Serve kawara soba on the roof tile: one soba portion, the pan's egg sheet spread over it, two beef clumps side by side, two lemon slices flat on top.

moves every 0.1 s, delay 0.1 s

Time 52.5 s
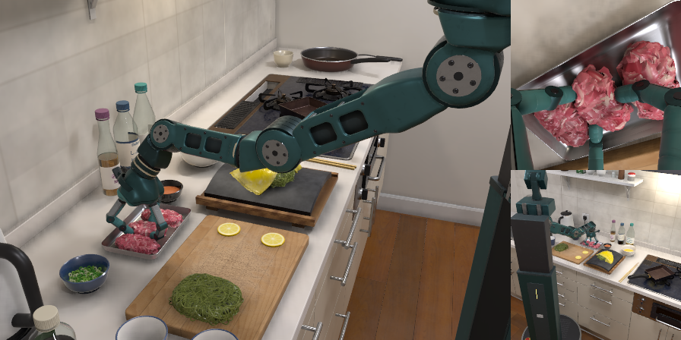C526 R436670503500600500597500526048t500469638i528516639m472516639e512603479

R502507499m503498500
Rt500501499i496498497m503498497
Rt500502498i496498497m503498497
Rm503498497
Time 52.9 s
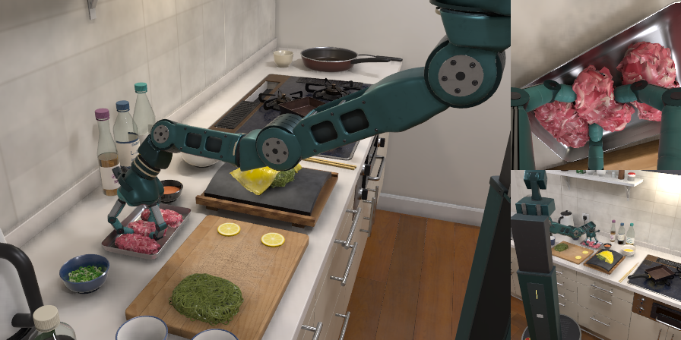C526 R436670503499600501597501526046t500468639i527516639m474515639e512603479

R502506499t500502498i496498496m504498496
Rt500504497i495497497m504498497
hold
hold
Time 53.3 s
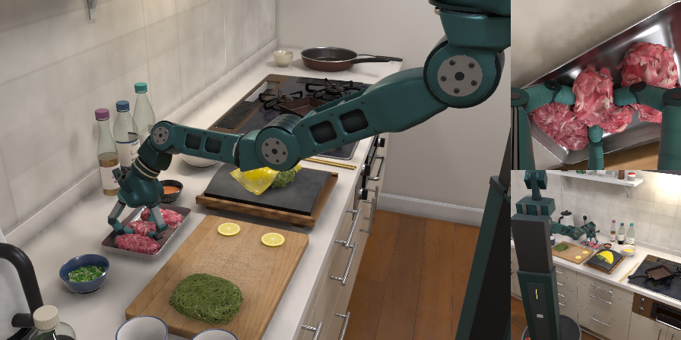C526 R437671503500600501597500526041t500470636i525514636m476514635e512603479

Rt500503499i495497499m504498499
hold
hold
Rt500502500
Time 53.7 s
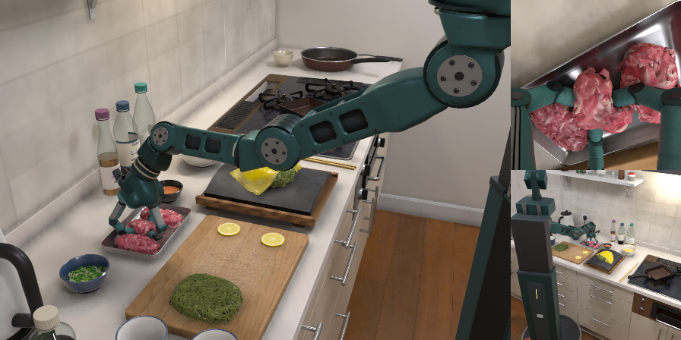C526 R437671503500600501597500526037t500472635i523513635m478513635e512603479

Ri497498499m502499500
Rt500501500i498499500m501499500
hold
Rt500501500
Rt500502500i496497499m503498499
Rt500503499i495497498
Rm504498499
Ri496498499m502499500
Rt500500501i498499500
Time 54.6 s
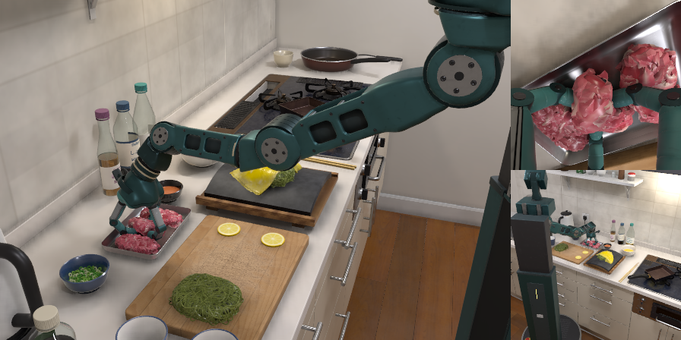C526 R437671503500600501597500526032t500476635i522512635m480512635e512603479

Rt500498502i501501502m497501502
hold
R500501500500500500500m497502501
Rm498501501
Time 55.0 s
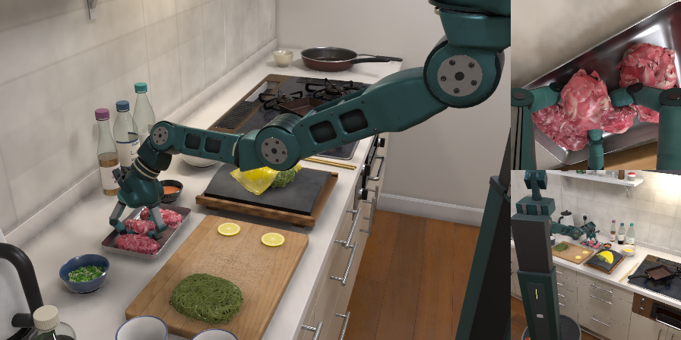C526 R436671503500600501597500526036t500474637i523513637m477513636e512603479

hold
hold
R500502499
R500500499
R500496499
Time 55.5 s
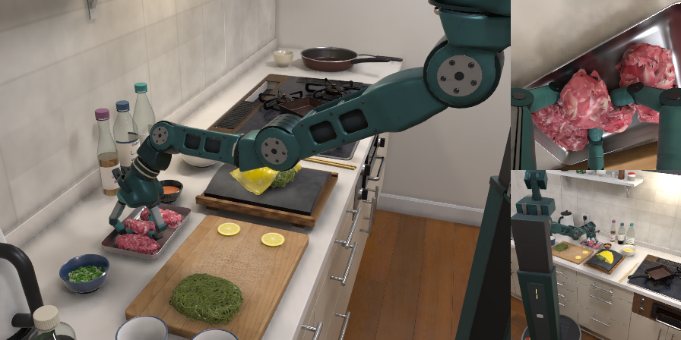C526 R436671503500600501597500526038t500474637i524514637m476514637e512603479

R501491499
R500486500i498499499m502499500
R500480500m502499499
R500472500
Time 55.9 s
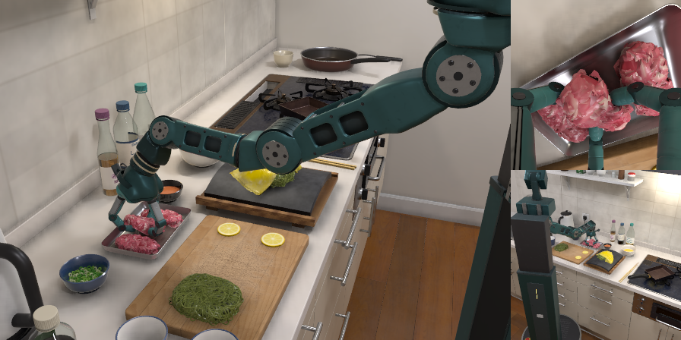C526 R436666503500600501597500526038t500473637i524514637m476514638e513605478

R501469499m502499499
R500472500i498499499m502499499
R500480500m503499499
R500489500i498499498
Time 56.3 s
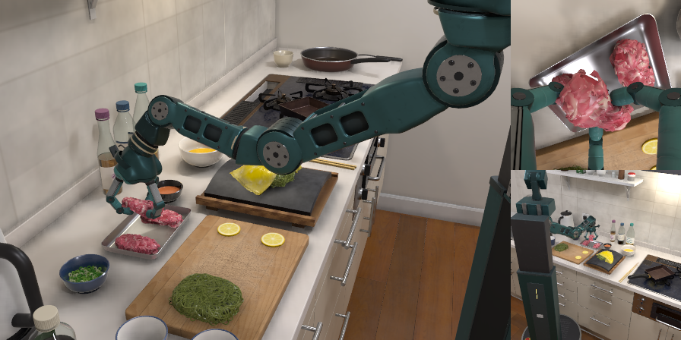C526 R437655503500600501597500526037t500473637i523513637m476514637e513604478

Rm503498498
hold
Ri498499499
hold
R502498501500501500500
R510491506500503500500
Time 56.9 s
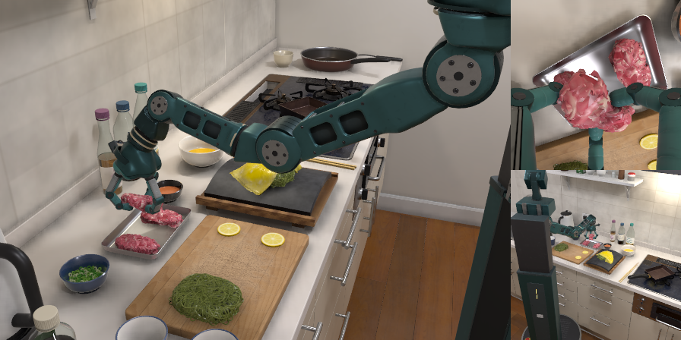C526 R437654503500600501597500526036t500473637i523513636m478513636e513604478

R520484513499505500500
R532478520499508500500i499499500m501499500
R541475525499510499500
R546477527500511499500
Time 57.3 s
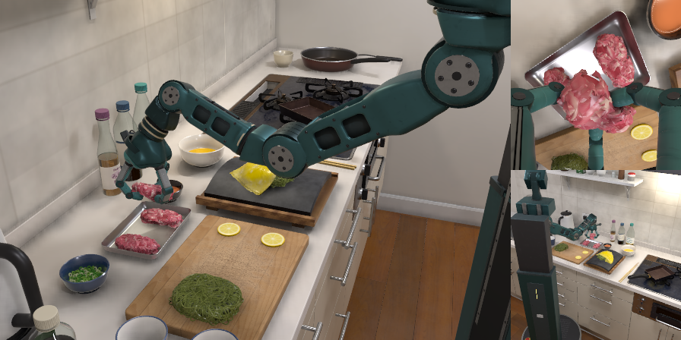C526 R446647509499600500598501517036t500473637i523513636m478513636e519611481

R548481528500511499500
R550485529500511499500
R550486530499510499500
R550487530499510499500
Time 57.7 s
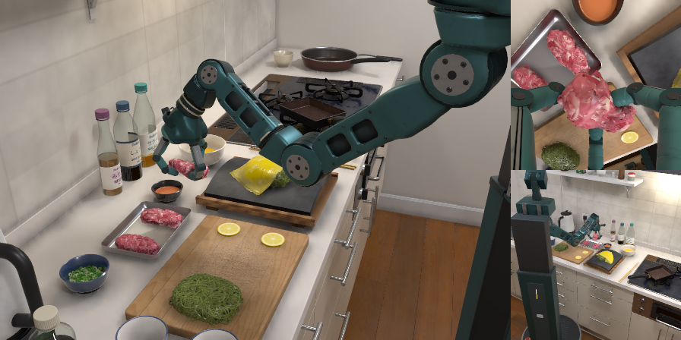C526 R466639520499600500600501502036t500473637i523513636m477513637e529616487

R550488530500511499500
R550489529500511499500
R550489529500510499500
R548489528500510499500
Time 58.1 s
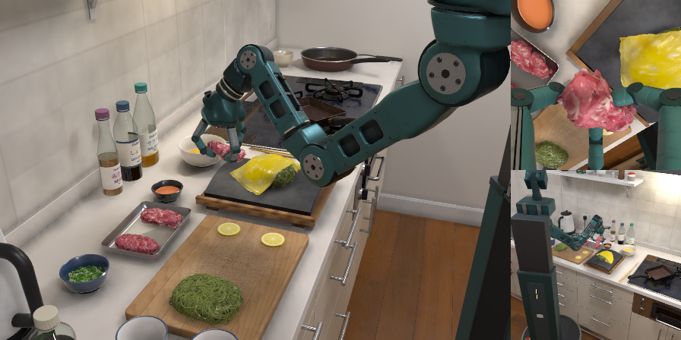C526 R486634532500600500599500487036t500473637i523513636m477513637e539619493

R544490526500509499500m501500499
R534493520500507499500
R522495513500505499500
R510497506
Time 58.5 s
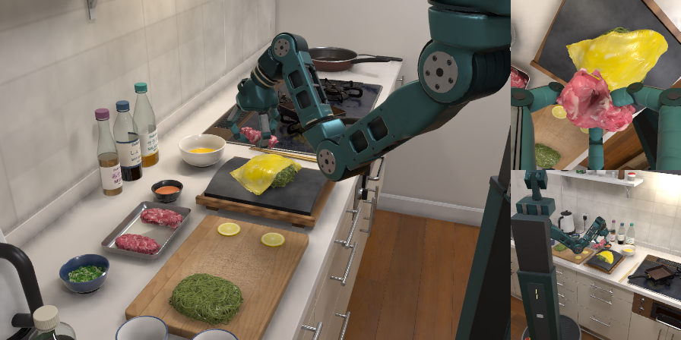C526 R503631542500600500597500476036t500473637i523513636m477513636e546619498

hold
R500500500500500500500
hold
hold
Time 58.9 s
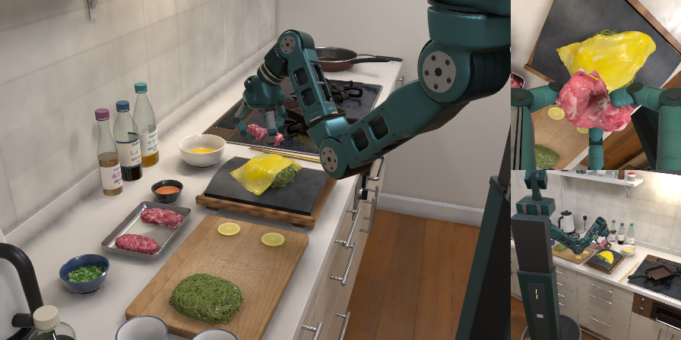C526 R504631543500600500597500474036t500473637i523513636m477513636e546619498

Rm501499500
R500502499
R500511499
R501520500i498499499
R501528500
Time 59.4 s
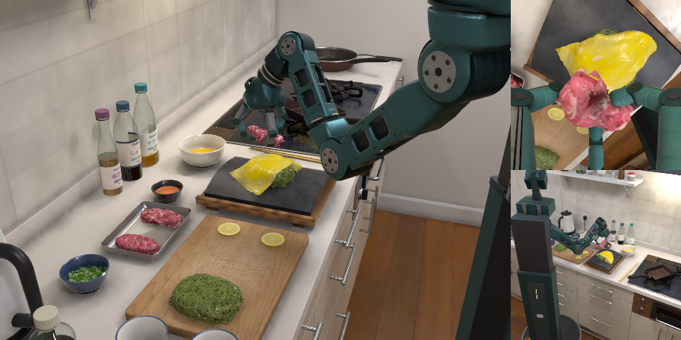C526 R504633543500600500597500474037t500473637i523513636m477513637e547621496

R501529500m502499499
R500524500
R500518500
R500514500
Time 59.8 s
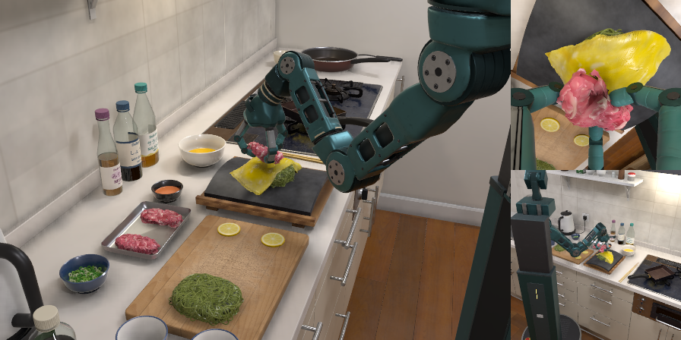C526 R504644543500600500597500474036t500473637i523513636m477513637e550625493

R500512499
hold
Ri498499500
hold
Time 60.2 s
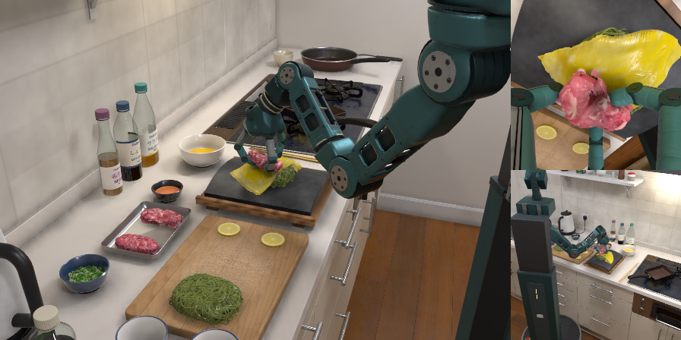C526 R504648543500600500597500474036t500473637i523513636m477513637e550626491

hold
Rm502499499
Rt500499500i499500499m501499499
R500499500t500494500i505503500m496502500
R500498500t500491505i512507508m489506508
R500497500t500487512i516509514m485508514
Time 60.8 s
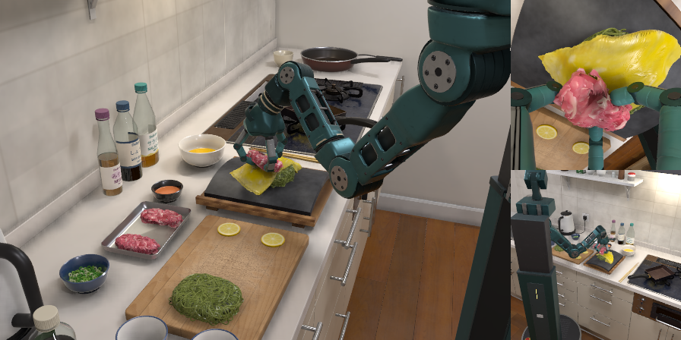C526 R504647543500600500597500474047t500468638i528516639m473516639e550626491

R500496500i513508512m488507512
R500496500i504502505m496502505
R500496500t500497502i499499500
R500490500t500499500i497498499m502499499
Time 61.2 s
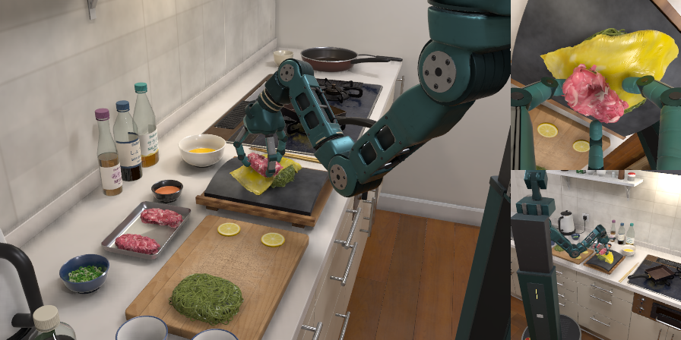C526 R504646543500600500597500474070t500458650i538522650m462522650e550625492

R500481500
R499469499
R496460497500499500500
R488463491500498500500
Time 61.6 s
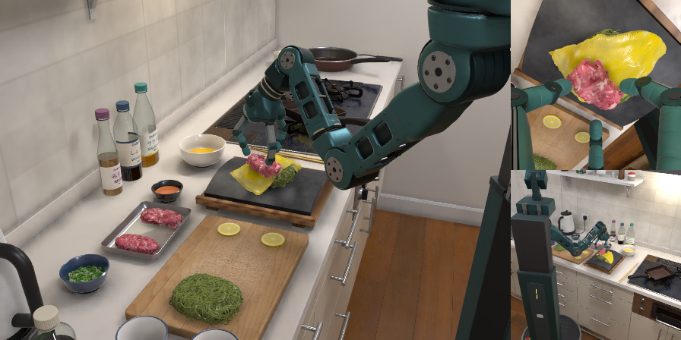C526 R504634542500600500597500475068t500458649i536521650m464521649e547621496

R479473484500496500500
R468485476500494500500
R460494471500493500500
R457503468500492500500
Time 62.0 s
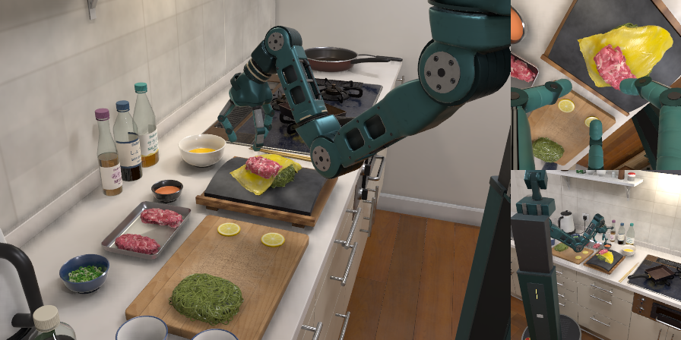C526 R492627534500600500598500482068t500458649i536521650m464521649e538617495

R457507468500492500500
R457511468500492500500
R457513469499492500500
R458514469499492500500
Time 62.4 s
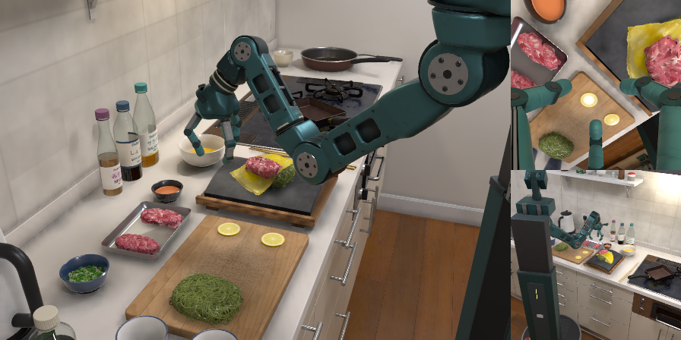C526 R474631521501600500600499493068t500458649i536521650m464521649e530616487

R458515469500492501500
R458516469500492501500
R458516469500492501500
R458517469500492501500
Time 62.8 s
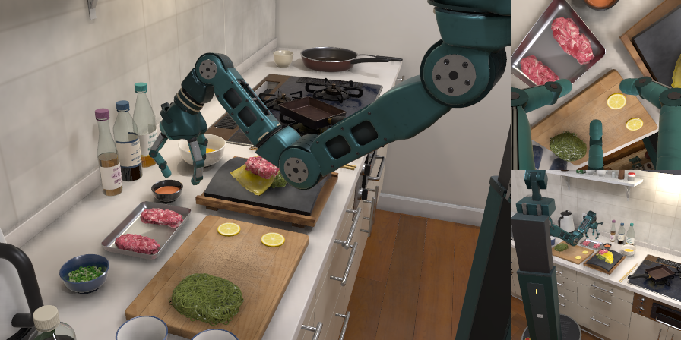C526 R457637508501600500600499505068t500458649i536521650m464521649e522614480

R459519469500492501500
R461520471500493501500
R464520474501493501500
R471518479501494501500
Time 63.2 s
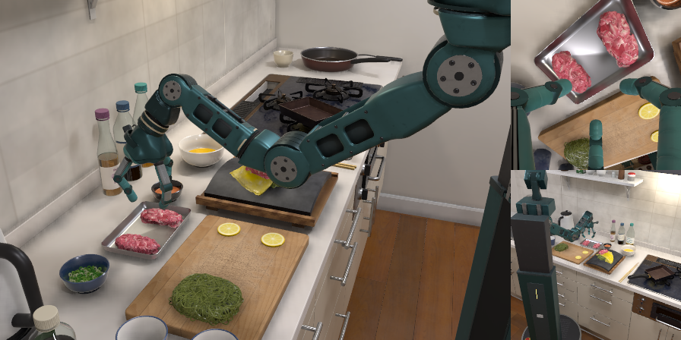C526 R441645496501600500599499515068t500458649i536521650m464521649e515609474

R480514485500496501500
R489508492500498501500
R496503497500499501500
hold
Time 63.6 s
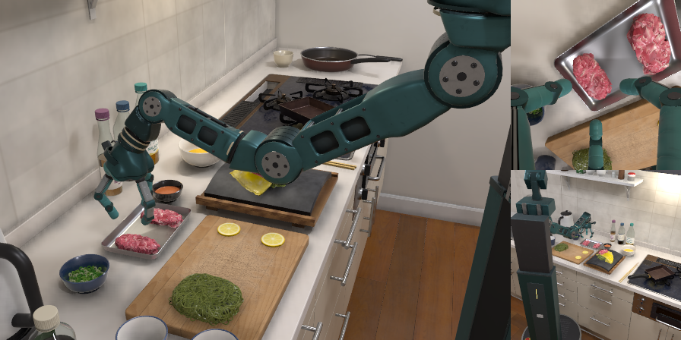C526 R435650492501600500598499520068t500458649i536521650m464521649e512607472

hold
R499508497t500499502i501501502m499501502
R498518494t500497503i502501503m498501503
R498527493m498501503
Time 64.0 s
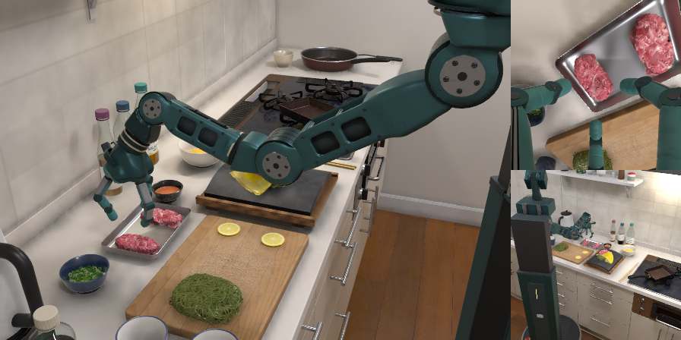C526 R434653491500600500598500520071t500456651i538522651m462522651e512608471

R498530495
R499526497
R499519499
R500513500500500501500
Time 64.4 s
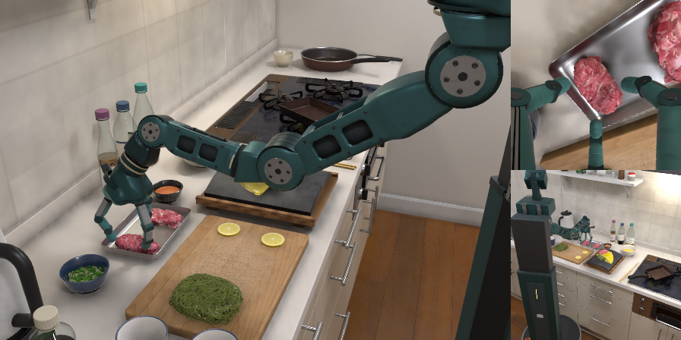C526 R434663489500600500598500520073t500455652i538522652m461522652e513609470

R500512500
R501511500
R500510500
R500507500
